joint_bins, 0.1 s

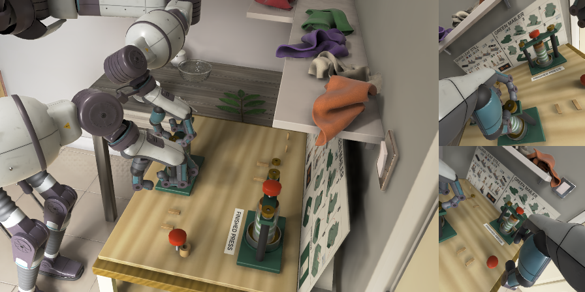R joints 104 70 -77 119 69 -60 32, 687 -276 231, 2 1 -100, 93 37 2, 29, tips 24 24 134, 25 92 135, 8 54 93. L joints 114 26 -95 122 51 -101 110, 625 -36 187, 2 2 -100, -96 -29 -2, 3, tips 11 -41 133, 40 -73 135, 9 -55 87. Torso joints 454. Base. Camera 936 -907 841, -16 80 -58, 97 24 6

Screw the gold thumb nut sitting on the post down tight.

128 128 128 128 128 128 128 61 128 128 128 128 128 128 128 128 128 128 128 128 128 128 128 128 15 127 129 128 129 127 128 128 128 128 128 128 128 128
